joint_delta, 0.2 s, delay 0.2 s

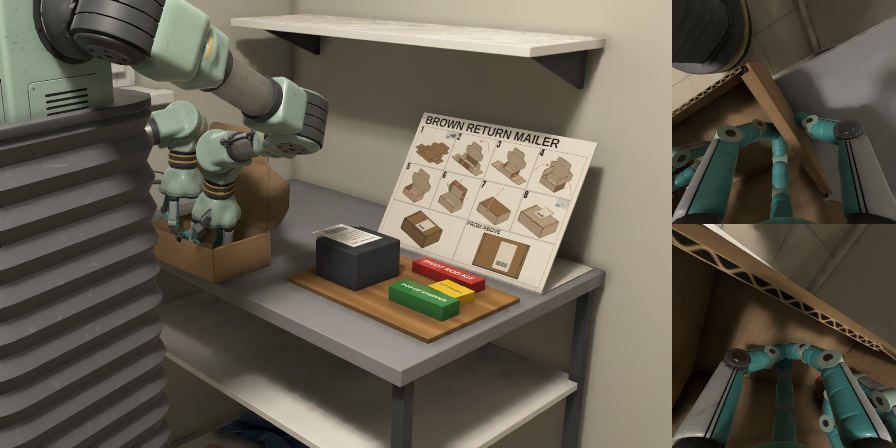R joints 62 12 -98 77 79 -65 14, 499 30 16, 13 24 -96, 21 94 26, 0, tips 0 -4 144, 5 5 145, -5 4 146. L joints 40 9 -38 70 74 -128 -26, 527 138 34, -5 6 -100, 22 97 5, 14, tips 0 21 146, 5 -10 140, -7 -10 140. Torso joints 457. Base. Camera -701 -956 592, 82 48 -31, 51 -86 1

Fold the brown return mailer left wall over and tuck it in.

R494496499489500505492525t500518489i476484480m528483477 L502499499499500497503487t500478489i489514491m510512493 B500500500
